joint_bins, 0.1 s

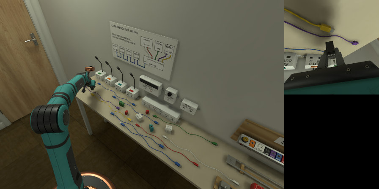R joints -56 13 98 -9 35 14, 545 679 74, 39 42 -82, -74 68 -1, 22. Base. Camera 180 -367 880, 53 54 -65, 74 -67 5

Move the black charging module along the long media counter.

122 131 124 123 130 137 1 128 128 128
